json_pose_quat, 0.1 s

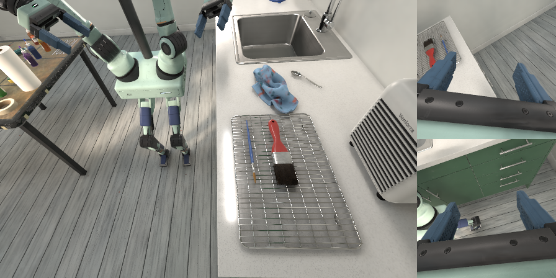R 279 -35 969, 11 74 -66, 99 -14 0, 94. L 175 365 929, 84 -30 -46, -49 -77 -41, 94. Camera 867 396 1222, -61 -7 -79, -2 100 -7
{"right": {"position": [0.279, -0.035, 0.969], "rotation": [0.270, -0.689, -0.597, -0.311], "gripper": 0.094}, "left": {"position": [0.175, 0.365, 0.929], "rotation": [0.036, -0.783, 0.340, -0.520], "gripper": 0.094}}

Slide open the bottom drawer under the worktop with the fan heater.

{"right": {"position": [0.279, -0.035, 0.956]}, "left": {"position": [0.175, 0.365, 0.916]}}
